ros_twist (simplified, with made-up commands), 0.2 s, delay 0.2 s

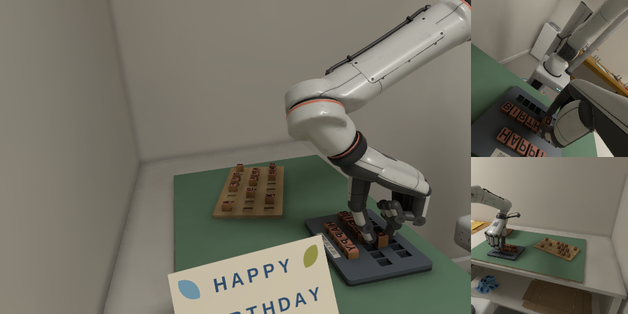R 491 -6 57, -3 0 -100, -99 12 3, 7, tips 22 44 177, 22 84 179, 9 62 105, -14 57 94, -30 56 85. Base. Camera 890 456 431, -25 -91 -34, -95 30 -9

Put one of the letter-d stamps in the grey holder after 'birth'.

twist: {linear: {x: 0.028, y: 0.005, z: 0.069}, angular: {x: -0.28, y: -0.17, z: 0.00}}
gripper: {position: 0.000}
thumb: {thumb_x: 0.000, thumb_y: 0.031, thumb_z: -0.010}
index: {index_x: 0.005, index_y: -0.027, index_z: -0.011}
middle: {middle_x: 0.000, middle_y: 0.001, middle_z: -0.011}
ring: {ring_x: 0.000, ring_y: 0.000, ring_z: -0.006}
little: {little_x: 0.000, little_y: 0.005, little_z: -0.006}
cmd_vel: {linear: {x: 0.000, y: 0.000}, angular: {z: 0.00}}
